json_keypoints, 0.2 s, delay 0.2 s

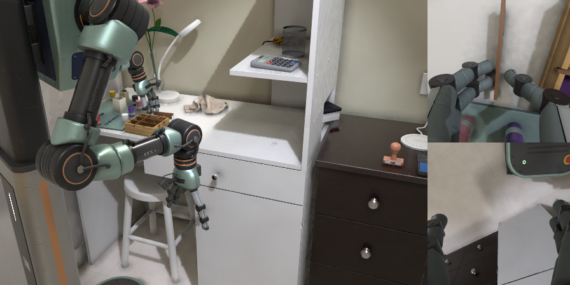R 204 -260 763, 0 0 -100, 0 100 0, 126, tips 0 -75 146, 12 74 147, -12 74 147. L 529 414 778, 24 -14 -96, -82 -56 -12, 13, tips 0 16 145, 12 -15 147, -12 -14 147. Base. Camera -393 -1102 1462, 57 70 -43, 77 -64 -2
{"right": {"points": [203.9, -259.4, 882.6, 203.8, -332.6, 762.6, 203.8, -186.5, 762.5], "thumb": [0.0, -74.9, 145.6], "index": [11.5, 73.6, 146.7], "middle": [-11.5, 73.6, 146.7]}, "left": {"points": [500.2, 430.2, 893.6, 515.2, 404.5, 776.2, 542.1, 422.8, 780.2], "thumb": [0.0, 15.6, 145.2], "index": [11.5, -14.5, 146.8], "middle": [-11.5, -14.1, 147.0]}, "base": [0.0, 0.0, 0.000]}

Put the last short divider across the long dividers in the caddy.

{"right": {"points": [204.2, -259.6, 882.4, 204.1, -332.7, 762.4, 204.1, -186.6, 762.4]}, "left": {"points": [529.5, 385.8, 903.6, 530.3, 381.2, 782.6, 557.7, 399.1, 786.5], "thumb": [0.0, 15.6, 145.4], "index": [11.5, -14.8, 146.7], "middle": [-11.5, -13.9, 147.0]}, "base": [-0.1, 0.2, 0.000]}
